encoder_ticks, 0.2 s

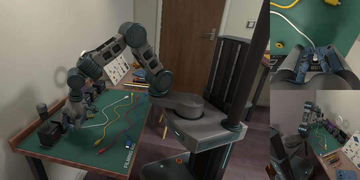R joints 38 -46 26 103 11 42 -11, 623 -95 846, 17 -12 -98, 97 19 14, 13, tips 0 -11 155, 12 0 155, 0 21 159, -21 0 158. Torso joints 523. Base. Camera 551 588 1361, -29 -84 -46, -95 32 0
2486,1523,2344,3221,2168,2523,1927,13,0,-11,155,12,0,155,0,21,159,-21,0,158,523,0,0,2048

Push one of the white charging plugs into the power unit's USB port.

2483,1532,2354,3206,2168,2526,1920,0,0,0,149,-8,0,143,0,-9,142,8,0,142,523,0,0,2048
